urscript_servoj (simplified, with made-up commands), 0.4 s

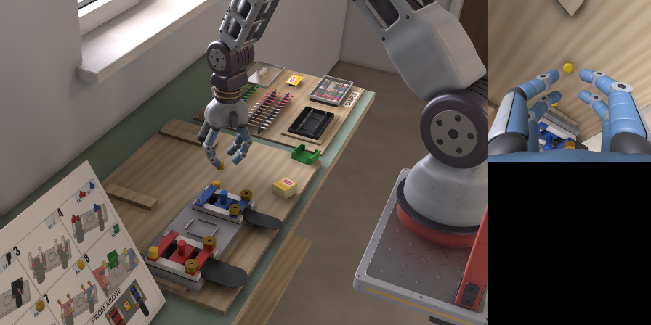R joints 18 47 110 0 22 118, 754 -159 60, 1 0 -100, -72 -70 0, 28, tips 19 -22 146, 18 22 147, -18 22 147, -18 -22 146. Torso joints 462. Camera 245 1003 899, 30 -77 -56, -91 -40 6
servoj([0.3104, 0.8197, 1.9233, 0.0022, 0.3898, 2.0575])
rq_move(199)
set_thumb([0.019, -0.022, 0.146])
set_index([0.018, 0.022, 0.147])
set_middle([-0.018, 0.022, 0.147])
set_ring([-0.018, -0.022, 0.146])
set_torso([0.462])

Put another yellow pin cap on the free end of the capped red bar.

servoj([0.3145, 0.8534, 1.9144, 0.0058, 0.3658, 1.9023])
rq_move(201)
set_index([0.018, 0.021, 0.147])
set_middle([-0.018, 0.021, 0.147])
set_ring([-0.018, -0.022, 0.147])
